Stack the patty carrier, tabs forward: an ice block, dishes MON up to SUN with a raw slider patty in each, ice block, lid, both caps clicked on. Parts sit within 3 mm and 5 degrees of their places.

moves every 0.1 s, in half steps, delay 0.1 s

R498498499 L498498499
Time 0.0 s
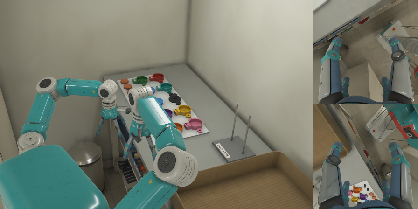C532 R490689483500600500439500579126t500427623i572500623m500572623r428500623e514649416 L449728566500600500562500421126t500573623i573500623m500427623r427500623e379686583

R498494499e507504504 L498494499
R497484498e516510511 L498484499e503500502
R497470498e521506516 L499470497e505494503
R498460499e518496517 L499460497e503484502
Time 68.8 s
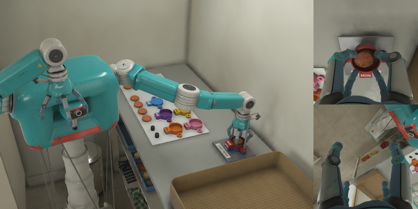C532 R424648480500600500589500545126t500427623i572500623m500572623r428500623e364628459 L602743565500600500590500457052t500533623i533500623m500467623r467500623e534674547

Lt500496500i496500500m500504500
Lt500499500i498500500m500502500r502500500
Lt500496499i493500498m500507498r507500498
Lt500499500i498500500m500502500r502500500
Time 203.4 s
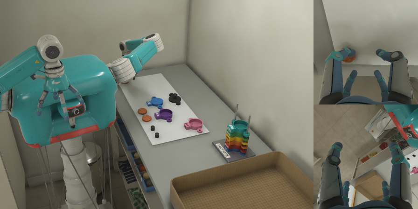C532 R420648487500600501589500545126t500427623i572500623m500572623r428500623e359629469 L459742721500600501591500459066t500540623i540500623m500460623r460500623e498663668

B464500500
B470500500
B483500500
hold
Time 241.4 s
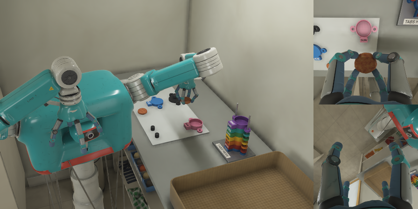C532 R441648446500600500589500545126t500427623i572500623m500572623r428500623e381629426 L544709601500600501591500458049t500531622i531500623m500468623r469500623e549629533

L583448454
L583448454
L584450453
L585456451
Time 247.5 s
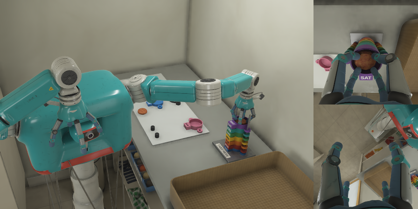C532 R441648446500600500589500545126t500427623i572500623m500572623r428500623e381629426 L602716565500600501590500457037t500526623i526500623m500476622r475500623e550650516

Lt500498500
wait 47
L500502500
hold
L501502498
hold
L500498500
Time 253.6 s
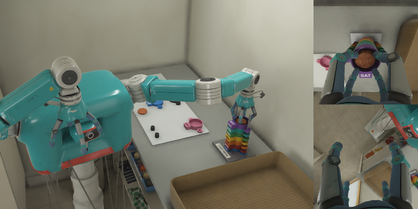C532 R441648446500600500589500545126t500427623i572500623m500572623r428500623e381629426 L602714565500600500590500457051t500532623i532500623m500468623r468500623e550649516

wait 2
Lt500499500i498500500m500502500r502500500
L499496502t500495499i493500498m500508498r507500498
Lt500497500i497500500m500504500r503500500
Li497500499m500503499r503500499
Lt500496499i494500499m500506499r506500499
Lt500499500i499500500m500502500r501500500
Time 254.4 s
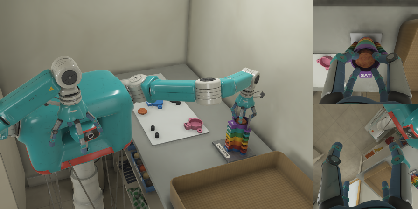C532 R441648447500600500589500545126t500427623i572500623m500572623r428500623e381629426 L602713565500600500590500457043t500529623i528500622m500473622r472500622e550649516

Lt500496499i495500499m500506499r505500499
Lt500501501i502500501m500497501r498500501
hold
Lr497500501
hold
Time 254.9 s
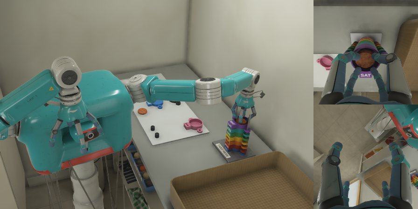C532 R441648446500600500589500545126t500427623i572500623m500572623r428500623e381629426 L602714565500600500590500457039t500527623i526500623m500475623r474500623e550649516

hold
L499506502
L499512502
L499512502
L499506502e501496503
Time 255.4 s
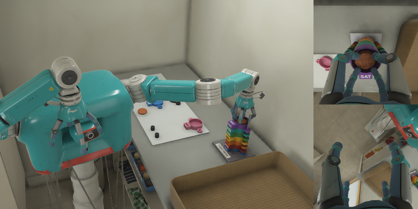C532 R441648447500600500589500545126t500427623i572500623m500572623r428500623e381629426 L602715565500600500590500457041t500528623i527500623m500473623r473500623e550650516

hold
hold
Lm500499501
Lt500495500i496500501m500504501r504500501
Li496500500m500504500
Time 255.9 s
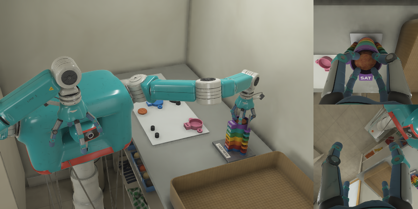C532 R441648446500600500589500545126t500427623i572500623m500572623r428500623e381629426 L602716565500600501590500457041t500528623i527500623m500473623r473500623e550649516

Lt500499500i499500500m500501500r501500500
Lt500497498i494500497m500506497r505500497
Lt500496498i493500497m500507497r506500497
hold
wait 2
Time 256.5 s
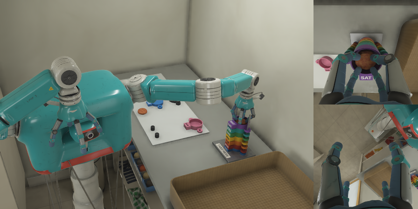C532 R441648447500600500589500545126t500427623i572500623m500572623r428500623e381629426 L602716565500600501590500457032t500523622i525500622m500477622r476500622e550649516

hold
Li497500499
hold
L499500502
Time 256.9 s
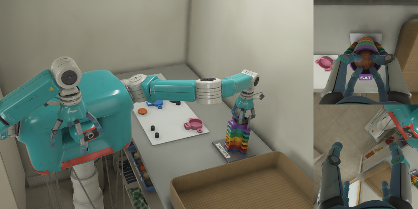C532 R441648446500600501589500545126t500427623i572500623m500572623r428500623e381629426 L602716565500600500590500457027t500522622i520500621m500481621r478500621e550649516

L499492502
L499484502r502500500
L499486502t500503500i503500501m500497501r498500500
L499490502t500508501i508500502m500491502r491500502
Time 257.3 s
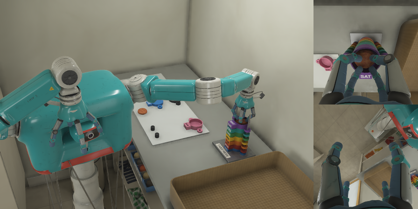C532 R441648446500600500589500545126t500427623i572500623m500572623r428500623e381629426 L602714565500600500590500457028t500522622i521500621m500481621r480500621e550648516

Lt500510501i512500502m500487502r488500502
Lt500508501
hold
Lr497500500
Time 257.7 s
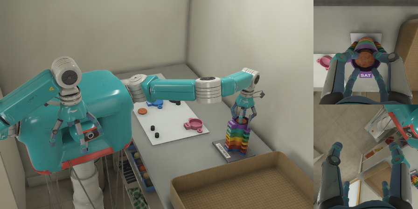C532 R441648447500600500589500545126t500427623i572500623m500572623r428500623e381629426 L602714565500600500590500457049t500531623i531500623m500469623r469500623e550648516

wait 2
Lt500499500i499500500m500501500r502500500
Lt500495499i494500499m500506499r507500499
Lt500497500i497500500m500503500r503500500
Lt500498500i497500500m500503500r503500500
Lt500496499i494500499m500506499r506500499
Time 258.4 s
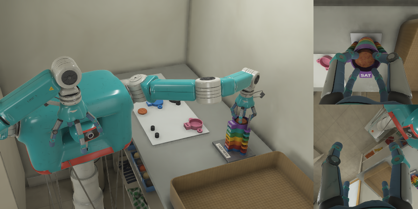C532 R441648447500600500589500545126t500427623i572500623m500572623r428500623e381629426 L602714565500600500590500457044t500529623i529500623m500471622r471500623e550648516

Lt500499500i499500500m500501500r502500500
Lt500496499i494500498m500505498r506500498
Lt500501501i502500501m500498501r498500501
hold
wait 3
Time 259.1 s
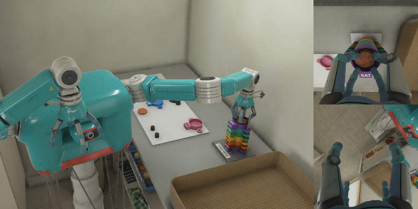C532 R441648446500600500589500545126t500427623i572500623m500572623r428500623e381629426 L602714565500600500590500457042t500528623i527500623m500473623r473500623e550648516

L499504502
L499512502
L499512502
L500506500
hold
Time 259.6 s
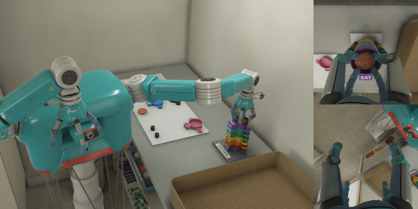C532 R441648446500600500589500545126t500427623i572500623m500572623r428500623e381629426 L602716565500600501590500457041t500528623i527500623m500473623r473500623e550649516

hold
L499502502t500496500m500503500r504500500
Lt500495500m500504500r505500500
Lt500497500m500502500r502500500
Lt500497499i495500499m500505499r505500498
Lt500497498i493500498m500507498r506500497
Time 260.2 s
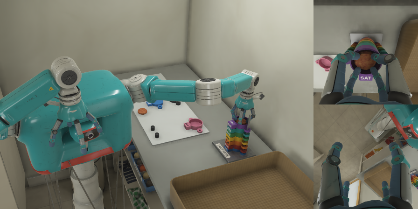C532 R441648446500600500589500545126t500427623i572500623m500572623r428500623e381629426 L602716565500600501590500457037t500525623i527500623m500474623r476500623e550649516

hold
Lt500498499m500505498
L500502500m500504498
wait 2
L501502498
L499502497
L500502496
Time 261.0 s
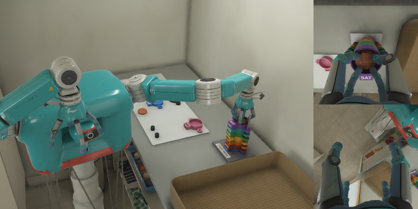C532 R441648447500600500589500545126t500427623i572500623m500572623r428500623e381629426 L602716565500600501590500457030t500523622i525500622m500480621r477500622e550649516

L500502496
hold
hold
L499494497
L498486499
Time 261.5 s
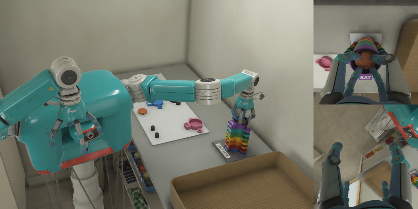C532 R441648447500600500589500545126t500427623i572500623m500572623r428500623e381629426 L602716565501600501590500457030t500523622i526500622m500480621r477500622e550649516

L500486500t500502500i499500500m500497501r499500500
L499490502t500507501i507500502m500492502r492500502
Lt500510501i511500502m500488502r487500502
Li510500501
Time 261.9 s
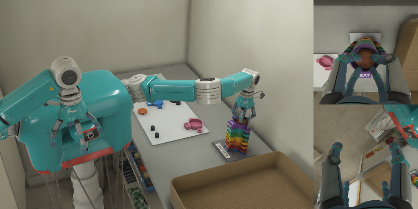C532 R441648447500600500589500545126t500427623i572500623m500572623r428500623e381629426 L602714564500600500590500457038t500527622i525500622m500475622r476500622e549648515

hold
hold
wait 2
L500498504t500496500i495500500m500505500r505500500
L501498507
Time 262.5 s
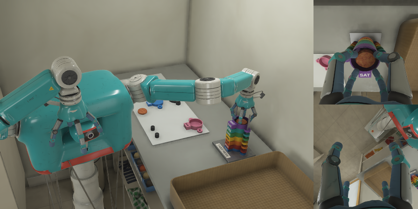C532 R441648447500600500589500545126t500427623i572500623m500572623r428500623e381629426 L602714564500600500590500457051t500532623i533500623m500468623r468500623e549649516

Lt500498500i498500500m500501500r501500500
Lt500496499i495500499m500505499r505500499
Lt500499500i499500500m500501500r501500500
Lt500498500i496500499m500505499r505500499
Lt500501500i501500500m500499500r499500500
Lt500500501i501500501r499500501
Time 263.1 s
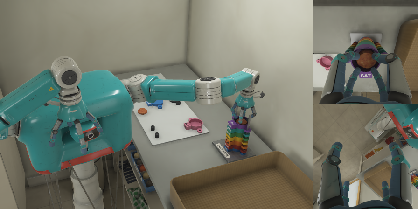C532 R441648447500600500589500545126t500427623i572500623m500572623r428500623e381629426 L602714565500600500590500457041t500528623i528500623m500473623r473500623e550649516

L499498502m500498501r498500501
L499504502
L499510502
L499510502
L499508502
hold
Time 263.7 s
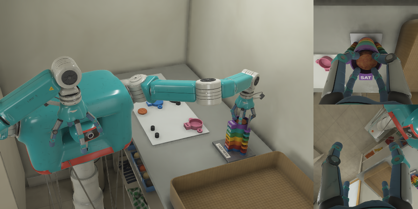C532 R441648446500600500589500545126t500427623i572500623m500572623r428500623e381629426 L602716565500600500590500457041t500527624i528500623m500472623r472500623e550650516

hold
Lt500499500i495500500m500504500
Lt500496499i496500499m500504499r504500499
Lt500494498i493500498m500507498r507500498
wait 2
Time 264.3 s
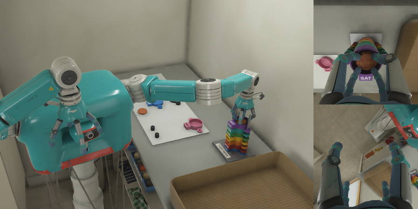C532 R441648446500600501589499545126t500427623i572500623m500572623r428500623e381629426 L602716565501600500590500457033t500524622i524500623m500477622r474500622e550650516

hold
L499504502
Lm500503499
L499502502
L499494502
L499488502
L499488502t500501500i500500499m500499500r501500500
L499490502t500507501i508500501m500492501r493500501
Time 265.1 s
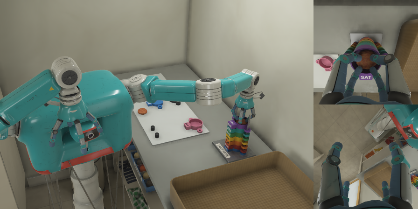C532 R441648447500600500589500545126t500427623i572500623m500572623r428500623e381629426 L602715565500600500590500457029t500522622i521500622m500479621r478500621e550649516

Lt500510502i512500502m500488502r489500502
L499496502t500509501
hold
Lt500502500i503500500
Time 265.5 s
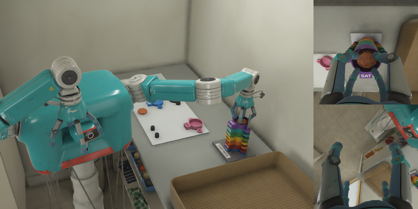C532 R441648447500600500589500545126t500427623i572500623m500572623r428500623e381629426 L602714565500600500590500457047t500531623i530500623m500470623r470500623e550649516

hold
hold
L499472502
L499442502e493468505
L497416501e489454508
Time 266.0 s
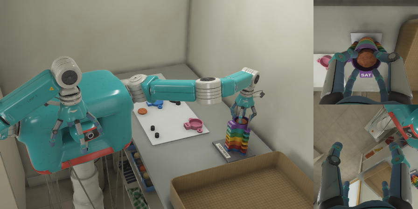C532 R441648447500600500589500545126t500427623i572500623m500572623r428500623e381629426 L602712565500600500590500457052t500533623i533500623m500468623r468500623e549648516

L493404508t500504500i504500500m500496500r496500500
L472422530t500512500i512500500m500487500r487500500
L447450555t500516500i516500500m500483500r483500500
L431476571i513500500e494470515
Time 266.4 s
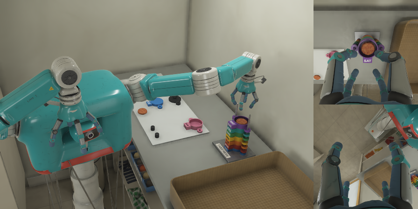C532 R441648446500600501589500545126t500427623i572500623m500572623r428500623e381629426 L598693569500600500590500457066t500541623i539500623m500461624r461500623e546637518

L427492578e499474522
L424504579500498500500e506482526
L427512578e510486531
L430528573
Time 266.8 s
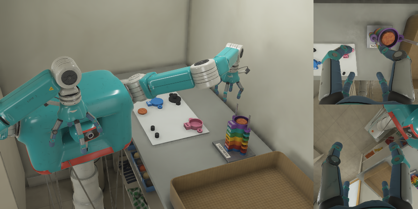C532 R441648447500600500589500545126t500427623i572500623m500572623r428500623e381629426 L582692586501600500591500458085t500549623i549500623m500451623r451500623e547632524

L435548567
L445568558500498500500
L454582550
L461590542e523516549
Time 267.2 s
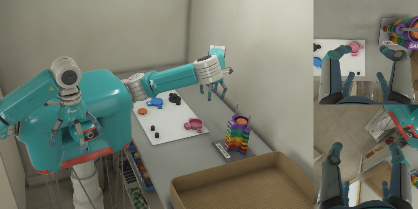C532 R441648447500600500589500545126t500427623i572500623m500572623r428500623e381629426 L569705599501600500591499459086t500549623i549500623m500450623r450500623e552635532

L465594538
L465594538
L465592538
L468584533
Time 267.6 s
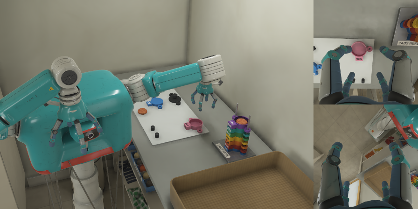C532 R441648447500600501589500545126t500427623i572500623m500572623r428500623e381629426 L561726608500600500591500459086t500549623i549500623m500450623r450500623e557639545

L473572528
L482546520
L490524510
L495508504
